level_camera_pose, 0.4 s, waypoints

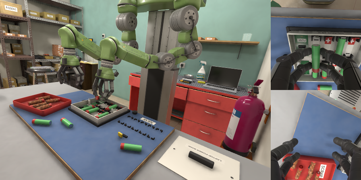R -344 208 757, 0 100 0, 98 0 -21, 77, tips 18 -46 146, 18 46 147, -18 46 147, -18 -46 147. L -148 244 657, -10 98 -14, 80 0 -60, 13, tips 19 14 146, 18 -15 146, -18 -14 145, -18 15 145. Base. Camera 314, 2 28 96, 100 -9 0
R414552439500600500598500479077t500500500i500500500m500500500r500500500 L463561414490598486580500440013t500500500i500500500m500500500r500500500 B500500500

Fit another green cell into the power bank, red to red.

R414552439500600500598500479076 L463564415489598485580500440000t500488495i500518492m500517493r500483493
